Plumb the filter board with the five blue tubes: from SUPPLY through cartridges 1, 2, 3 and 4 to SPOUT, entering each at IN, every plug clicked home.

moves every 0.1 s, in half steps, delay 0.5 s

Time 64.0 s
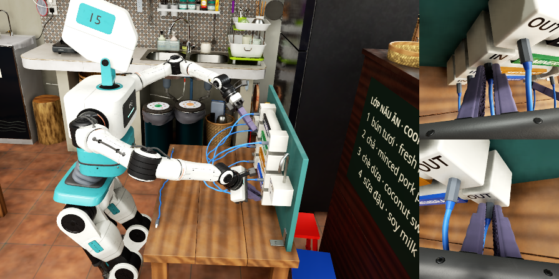C526 R556706542558566547501557418012e459633472 L556666612558567454500443418012e460617693

hold
R494502500499498502516 L496502500501502503516
hold
hold
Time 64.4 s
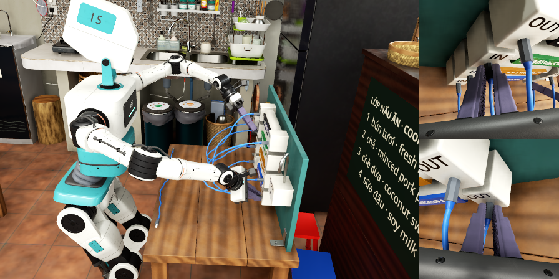C526 R556706542558566547501558418012e458632472 L556666612559566453500442418012e460617693

hold
R499498502 L496500499
hold
hold
hold
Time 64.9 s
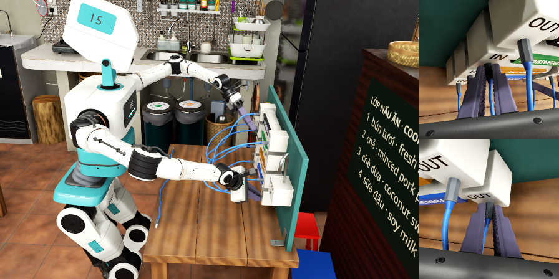C526 R555707542558567547501557418028e458633472 L556666612558567453500443418012e460617693

R489490489501506503500 L489488511500494500500
R477478476500510504500 L476478523502488501500
R466470459498514506500 L464474540505484504500
R458476446497520507500e455468460 L454480553506478507500
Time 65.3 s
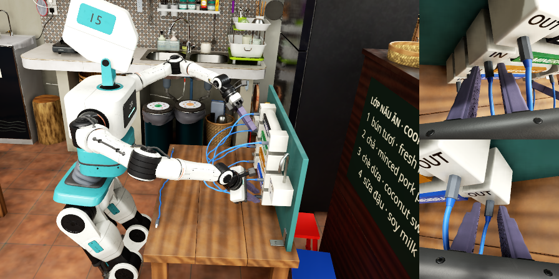C526 R555706542557567548501557418028e458633472 L555666612558567453500443418028e460617693

R449486432496526509500e446486452 L444494569506472507500
R442496422495530509500 L437508577508468507500
R437502429494532511500 L433516571510468508500
R435506439494534511500 L429522559510466508500
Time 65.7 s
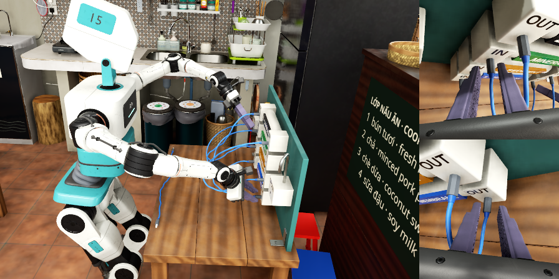C526 R551702537559568543494557418028e454626468 L550662617560568459507444417028e455614696

R432506453494534511500 L427528545511466511500
R429504462492534510500 L427528535511466511500e489484500
R428504471491534512500 L426528526511466511500
R426506476491534512500e493492497 L426530521511466511500
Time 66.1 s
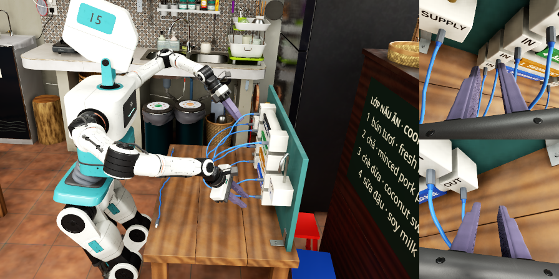C526 R538701522562574528472553420028e442625458 L537663633564573477528450418028e444612705

R424508480489532511500 L425532519510466512500
R422508486489532513500 L425534517510466512500
R423508490489534513500 L424536514512466513500
R424508493489534513500 L425538512512466513500
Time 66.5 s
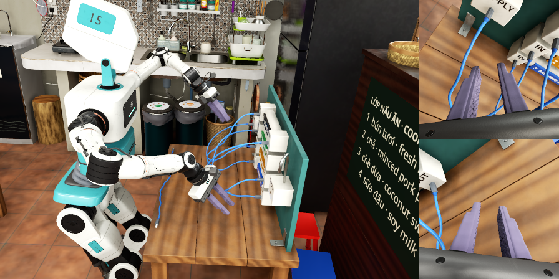C526 R522701513561579507449546428028e434626454 L521669641562578500552458426028e441610706

R422508496488532515500 L427538513510468512500e537480458
R423508501486532514500 L429542514510468512500e539488459
R425506506487532512500 L431544513508466512500e542496456
R427506511488532515500e564486556 L432550511508466514500e541504458
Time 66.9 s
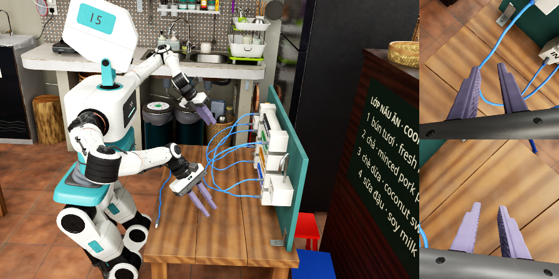C526 R505702509554583486429536440028e436624455 L504676645553582522573469439028e446606701

R428508516488532515500e566482568 L431552513508468514500
R426508519488532515500e563490571 L429554512508468514500
R425508523488532515500 L429556514508468514500
R426508526488532515500 L428558516506470513500
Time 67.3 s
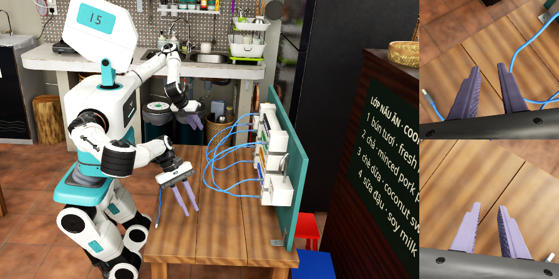C526 R488704509540585467413524457028e446622462 L488685648538583540588480457028e455603691

R434512527490530515500e544508566 L432556517504472512500
R445514522491526514500e533508553 L441550514505476510500
R465516513495518509500e520512533 L462538509503484508500
R485518505498512506500e509518516 L482526502500490504500
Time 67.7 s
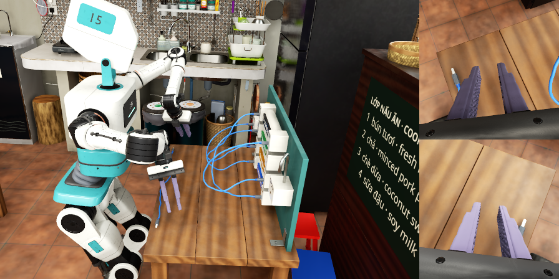C526 R472705514521585451403511478028e460621476 L473697651518583552597491480028e464608683

R495512502e503510508 L494514500
Re500504500
R500500500500500500500
hold
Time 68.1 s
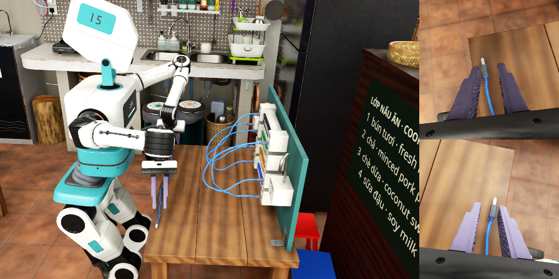C526 R460708518503582443400502496028e468623488 L460708654503582558600499497028e469616680

L500500500
hold
R500510496 L500510504
R500530487 L500530511
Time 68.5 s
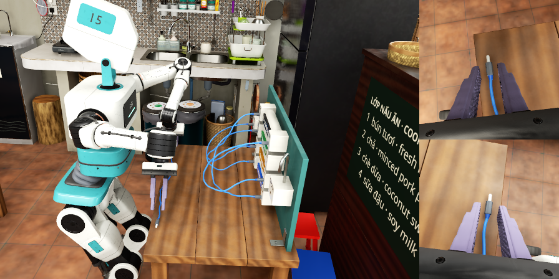C526 R459710518501582443400500499028e468625489 L459709654501582557600500499028e469617680

R500540483 L499542515
R501538485 L499540515
R501530492 L498532510
R500522494 L500522506500500500500
R500516496 L500514504
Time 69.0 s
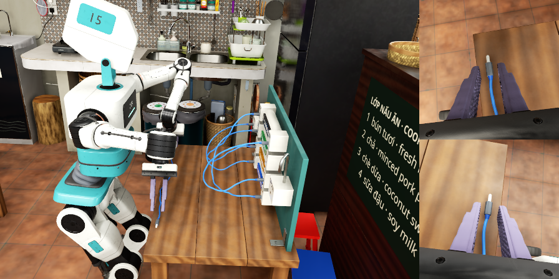C526 R459713517501582443400500499028e468627488 L460712655501582557600500499028e469619681

R501510498 L501510503
R501504498
hold
hold
